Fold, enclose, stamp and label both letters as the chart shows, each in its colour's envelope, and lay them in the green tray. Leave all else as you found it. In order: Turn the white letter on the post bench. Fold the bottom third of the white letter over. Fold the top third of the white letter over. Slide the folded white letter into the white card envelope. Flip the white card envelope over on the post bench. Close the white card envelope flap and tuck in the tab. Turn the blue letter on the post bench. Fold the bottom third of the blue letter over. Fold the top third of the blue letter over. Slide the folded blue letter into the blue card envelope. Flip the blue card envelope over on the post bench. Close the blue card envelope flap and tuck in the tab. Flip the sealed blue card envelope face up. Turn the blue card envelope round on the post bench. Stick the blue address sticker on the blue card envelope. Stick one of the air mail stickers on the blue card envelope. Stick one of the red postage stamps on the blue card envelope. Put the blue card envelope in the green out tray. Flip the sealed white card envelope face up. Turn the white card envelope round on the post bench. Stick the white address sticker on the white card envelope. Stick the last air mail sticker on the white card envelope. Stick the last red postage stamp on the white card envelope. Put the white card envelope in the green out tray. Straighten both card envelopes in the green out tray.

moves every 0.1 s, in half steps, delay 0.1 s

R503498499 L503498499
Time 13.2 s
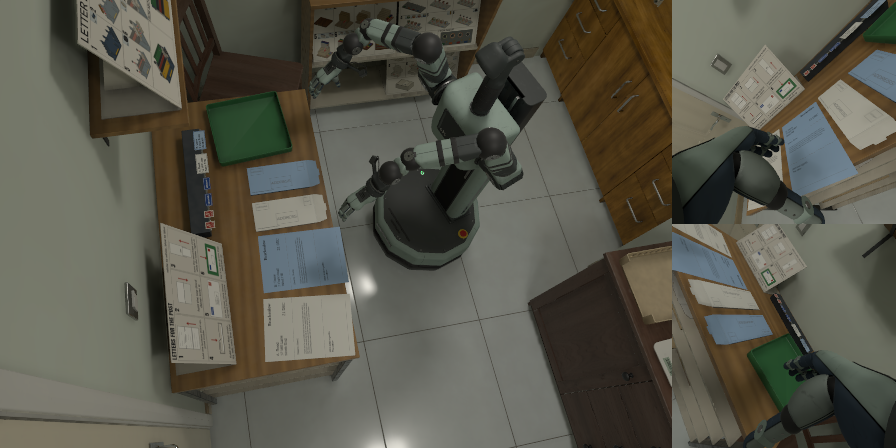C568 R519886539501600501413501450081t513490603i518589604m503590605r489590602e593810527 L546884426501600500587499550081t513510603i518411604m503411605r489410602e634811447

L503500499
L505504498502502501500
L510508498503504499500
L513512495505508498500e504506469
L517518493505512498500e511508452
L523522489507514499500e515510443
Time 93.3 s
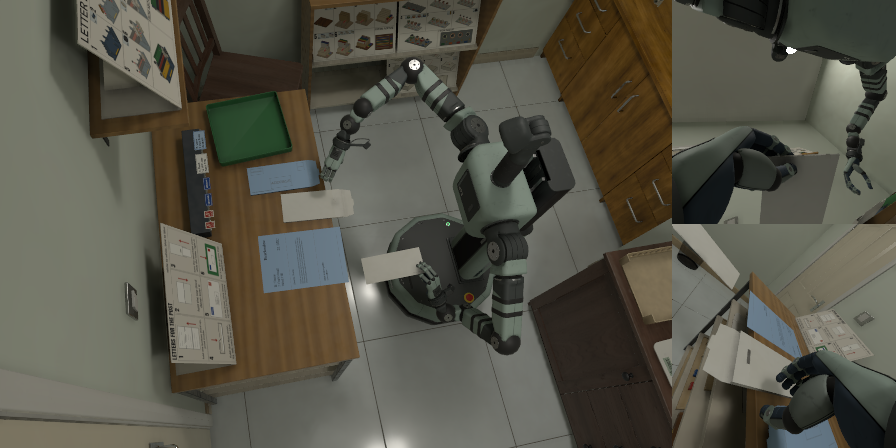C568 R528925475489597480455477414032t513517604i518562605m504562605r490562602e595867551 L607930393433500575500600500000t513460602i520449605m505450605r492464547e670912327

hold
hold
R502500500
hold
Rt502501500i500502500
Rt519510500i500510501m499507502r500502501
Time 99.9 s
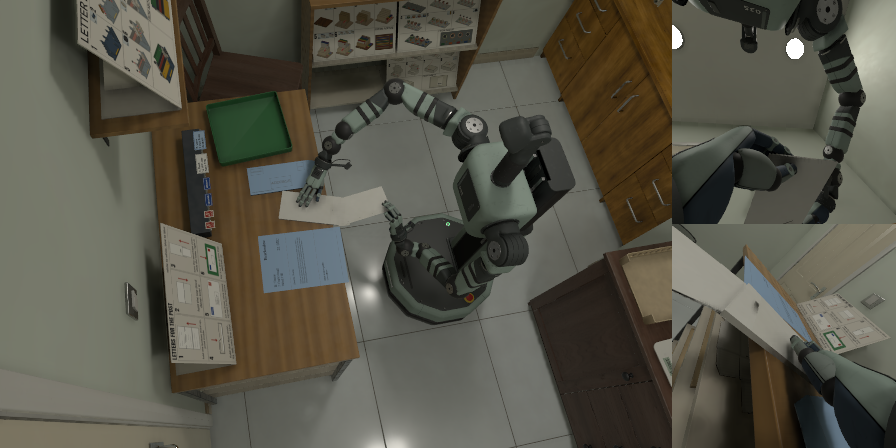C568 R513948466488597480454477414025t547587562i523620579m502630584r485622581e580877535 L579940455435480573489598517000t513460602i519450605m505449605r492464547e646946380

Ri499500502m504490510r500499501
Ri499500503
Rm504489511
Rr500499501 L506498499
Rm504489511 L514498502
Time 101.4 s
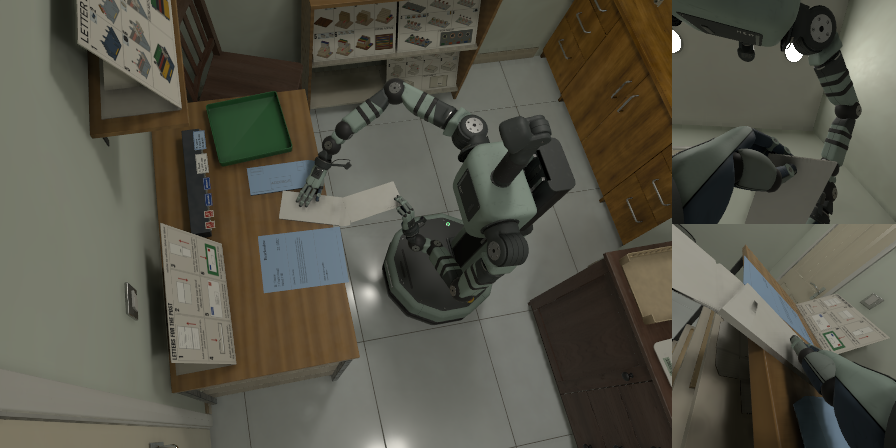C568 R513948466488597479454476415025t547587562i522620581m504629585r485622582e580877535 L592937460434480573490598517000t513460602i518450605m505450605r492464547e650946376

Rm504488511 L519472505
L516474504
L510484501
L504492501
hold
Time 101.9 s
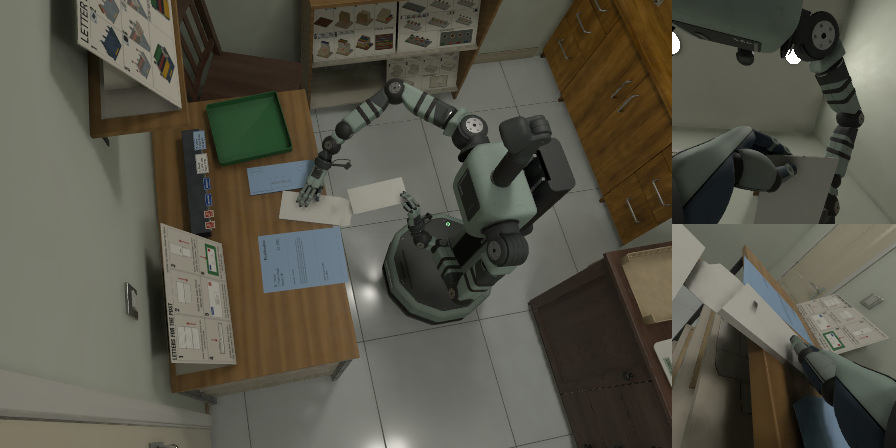C568 R513948466488597479454476415025t547587562i522620581m504629585r486622582e580877535 L595932462435480573489598517000t513460602i518450605m505450605r492464547e648945373

hold
R503512505507490495500
R497512508507484495500m503488512 L502500498
R495512509507480497500i500500501
R495512509505480497500 Lt500491496i500505498m500504498
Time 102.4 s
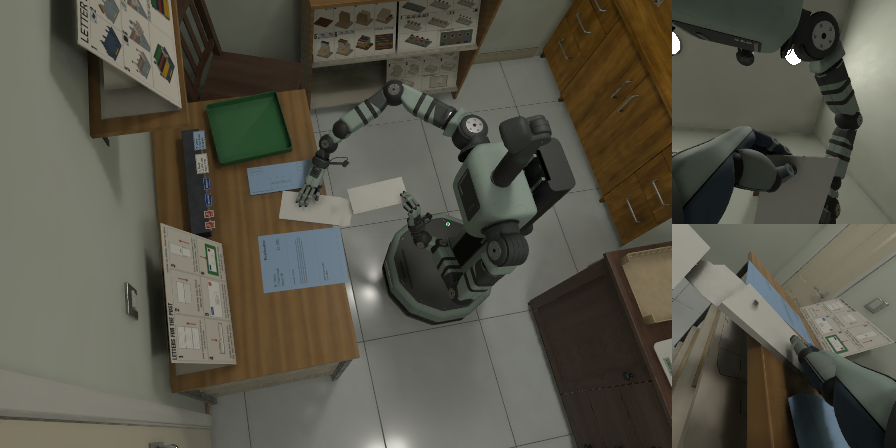C568 R512948467490597479460476411025t547587562i522620581m504629585r486622582e579877534 L595932462435480573489598517000t513460602i518450605m505450605r492464547e648945373

R495512509507480497500m503488512
R495510509507480497500
R495510509507480497500
R495512509507480497500m502487512
R495512509507482497500m502486513
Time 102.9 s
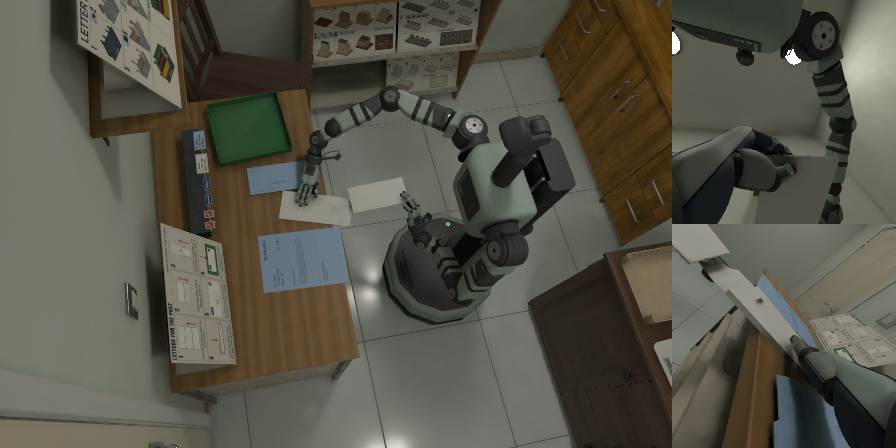C568 R508948469493597477476476406026t547587562i522621581m504630585r486622582e576877528 L595932461435480573489598517000t513460602i519449605m505450605r492464547e648945373

R497512508507486497500i500499500
R501512506507492495500m503487512
Rm503488511
R507512505507498497500
hold
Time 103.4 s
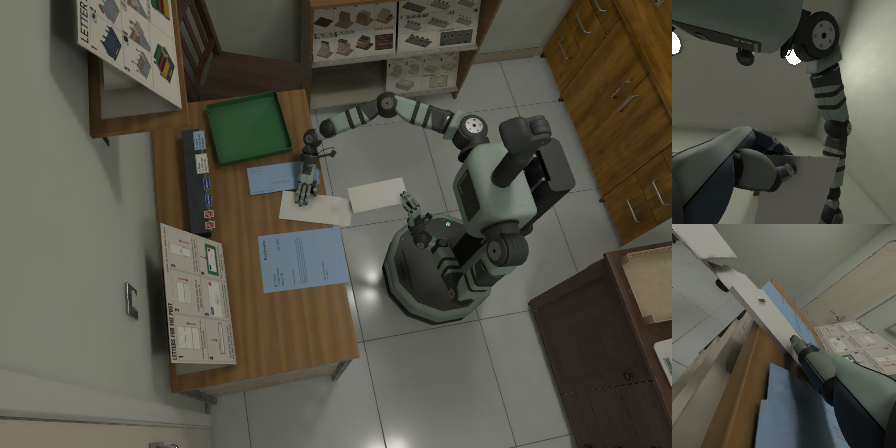C568 R507948469495597477484476404026t547587562i522621580m504630585r486622581e574879522 L595932461435480573489598517000t513460602i519449605m505450605r492464547e648945373

R507508505m502487512
R506498503r499499501
R508488503507502497500i500499501
R512482498507510497500i500500501
R520480491507522497500
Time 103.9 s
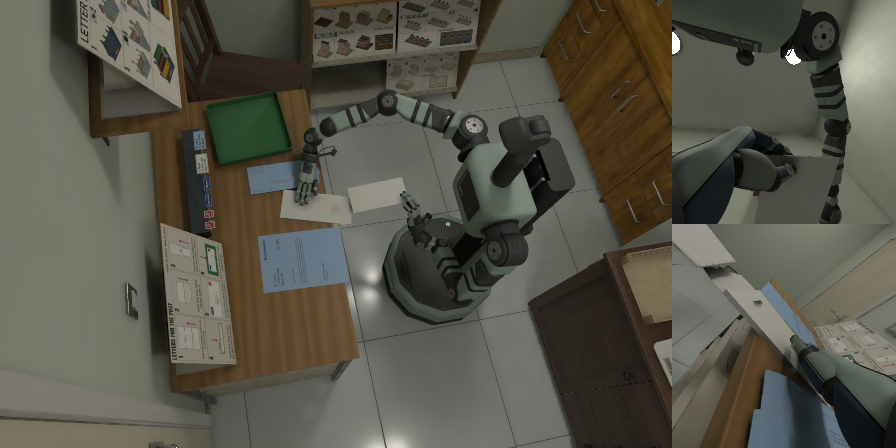C568 R508945469496598479481478404022t547587562i522620581m505623591r485621582e575876524 L595932461435480573489598517000t513460602i519449605m505450605r492464547e648945373

R531486484507540497500m500493506
R538490477508552497500m500495504e527488550
R540492476509554495500m499496503e522498540
R536498477507548497500m500498501e513494520
R523510483504532499500m499500500e505500509
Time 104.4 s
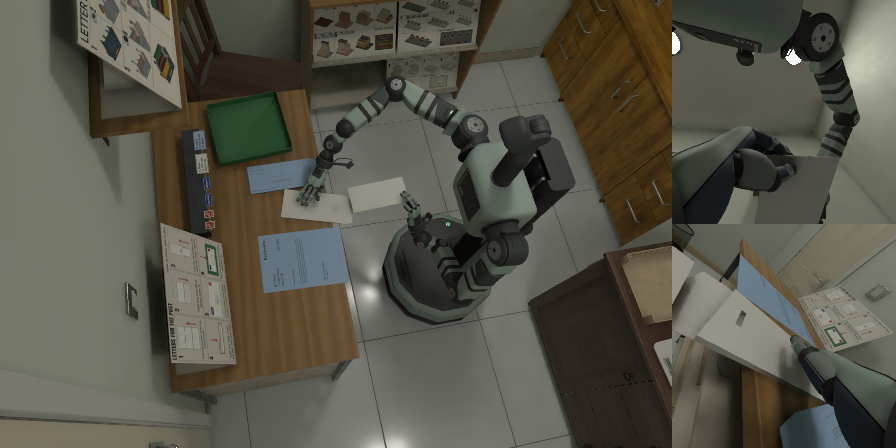C568 R516943465492599487445484418020t547587562i522620582m504619595r485621582e580873535 L595932462435480574489598517000t513460602i519449605m505450605r492464547e648945374

R511522492502516498500m500501500
R504532499m500502499
R502536500m500502498
R502528500m500499501
Ri500501499m500497503r501500500
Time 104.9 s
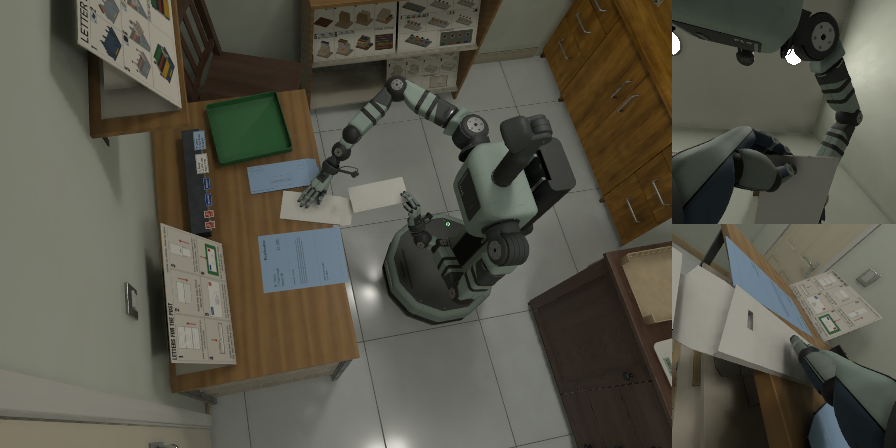C568 R517947463489598487436483425026t547587562i522621581m504631583r485622581e581875536 L595932462435480574489598517000t513460602i519449605m505450605r492464547e648945374

Rm500496505
Ri501500500m500495506
Ri500499501 L501500496
Rr501497503 L502500484500504502500
Ri500498502m500493508r501497504 L502500470500508502500
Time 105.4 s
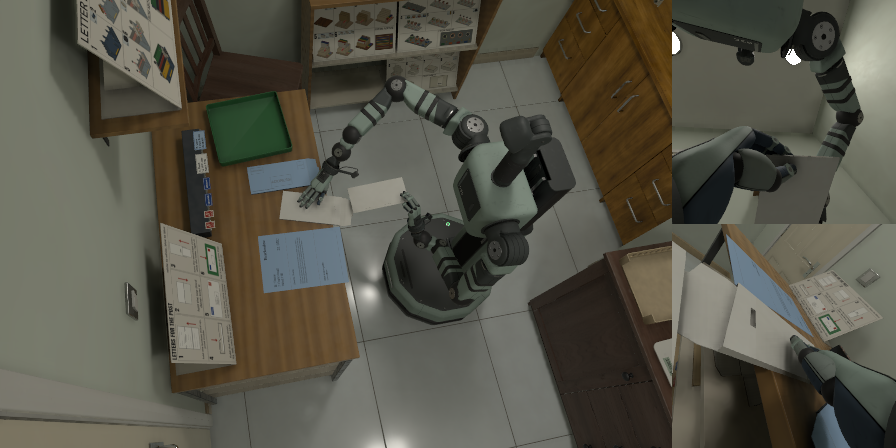C568 R517947463489598487436483425027t547587562i523622579m504632582r485623580e581875536 L595932461436480574489598517000t513459602i519449605m505450605r492464547e648945373

Ri500498502m500493508 L502500458502510502500
Ri500498501m500492509 L503500452501512504500e506490460
Ri500498502m500492509 L503500450501514506500e508488459
Ri500499500m500492509 L505500450501514506500
Ri500498501m499491509 L503502452501512504500
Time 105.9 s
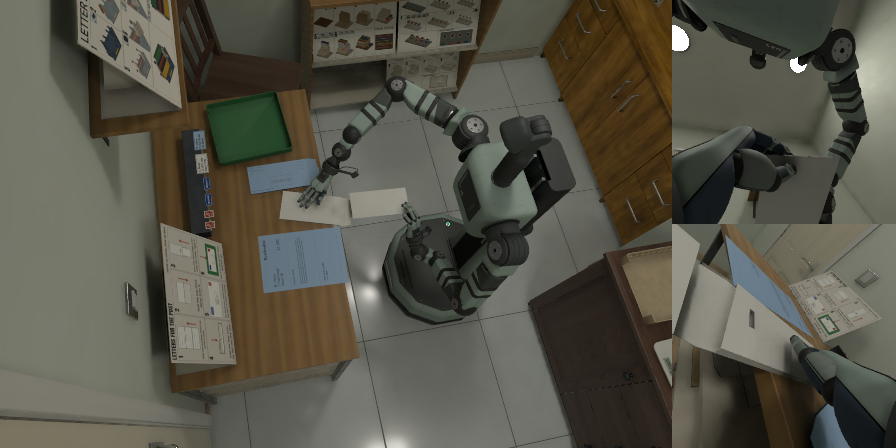C568 R517947463488598486436482425026t547587562i522621582m504630584r485622582e581875536 L596932448446477581487597519000t513459602i519449605m505450605r492464547e649942362

Ri500498500 L500506456499512504500
Ri501499499 L496512471500508502500
Ri501500498m500491509 L492520487500502498500
Ri500498499r501499501 L488524496501500496500
Ri500499499 L488524500
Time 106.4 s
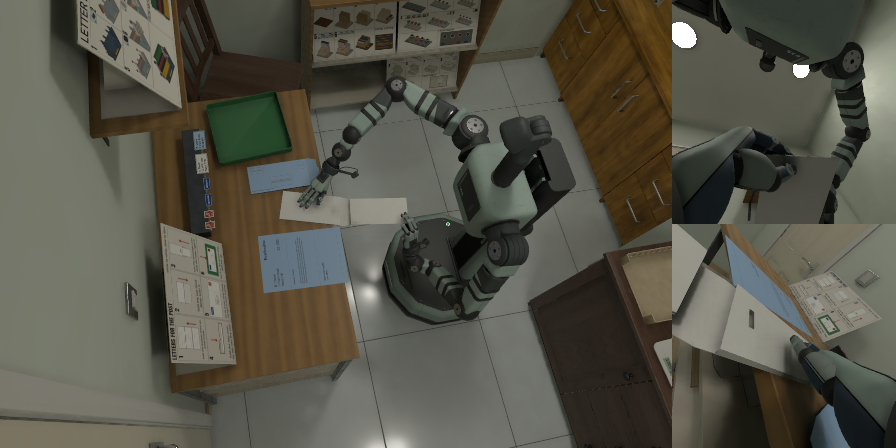C568 R517947463488598486436482425025t547587562i523620580m504630584r485622582e581875536 L595936442451477584488597519000t513459602i519449605m505450605r492464547e650941361

Ri500499502 L488522502500500498500
Ri500500501r501498502 L490520501500500498500
Ri500500502m500490510r501497502
Ri500500501r501497503
Rm500490511
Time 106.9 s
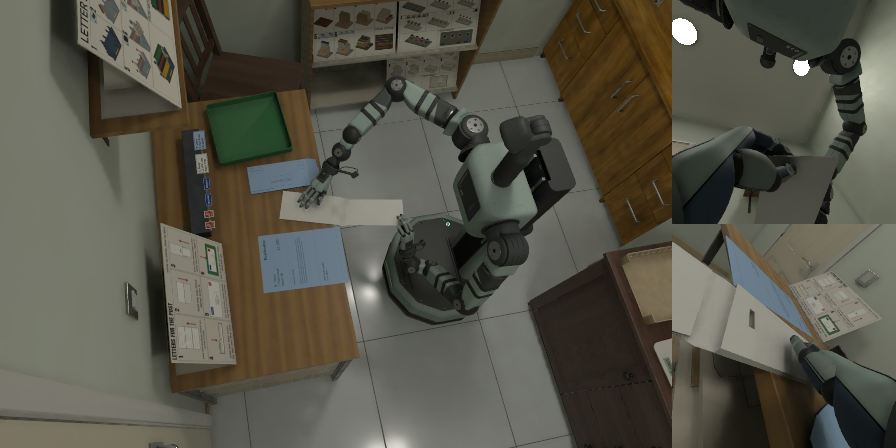C568 R517947463488598486436482425025t547587562i523620580m504630584r485622581e581875536 L593940442451477584489597520000t513459602i519449605m505449605r492464547e651943365

Rr500498502
Ri500501500r500497503 L500500500
Rm499489512 L494500501
Ri499500501m500489511r501498503 L486500500
Rm500488512 L482500499
Ri500499501m500487513 L484502502
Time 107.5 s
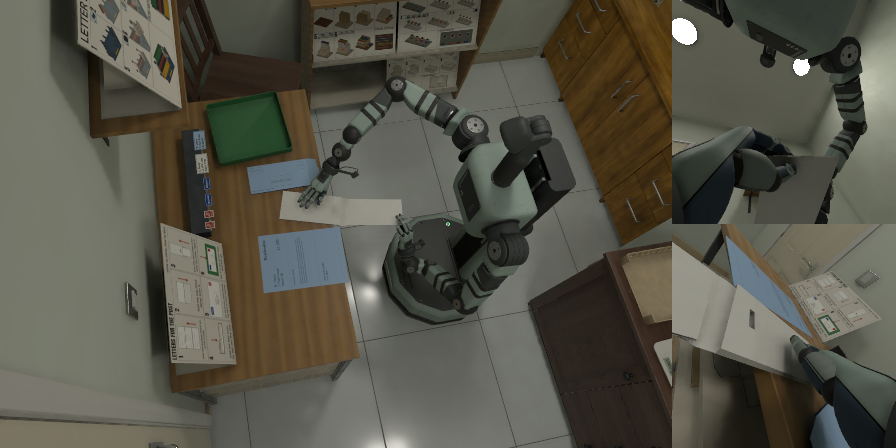C568 R517947463488598486436482425026t547587562i522622580m503630585r485622582e581875536 L591940442451477584489597520000t513459602i519449605m505449605r492464547e650944366

Rm500488511r501497503 L484500502
Ri500498502 L486500502
Ri500499500 L490500503
L493500503
hold
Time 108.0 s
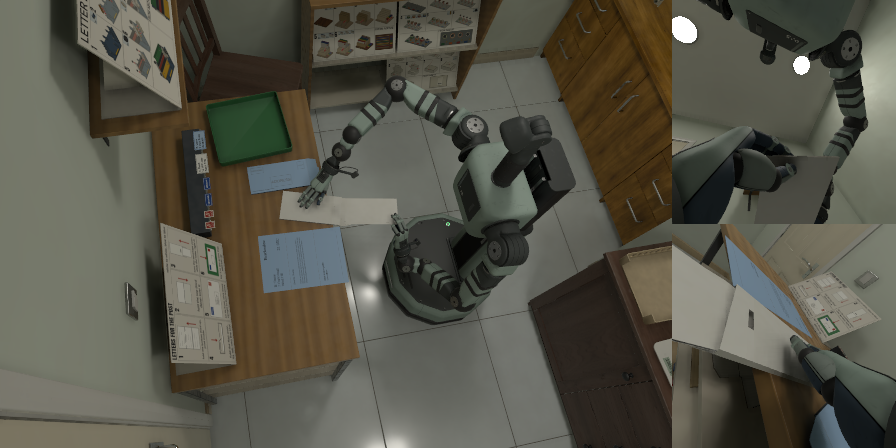C568 R517947463488598486436482425025t547587562i522620582m504629585r485621583e581875536 L587940443451477584489597520000t513459602i519450605m505449605r492464547e648944368

Ri500499501
Ri500500501
hold
Ri500499501m500488511r500498502 L500500500
Ri500500501 L492500497500502500500
L485500492500504500500
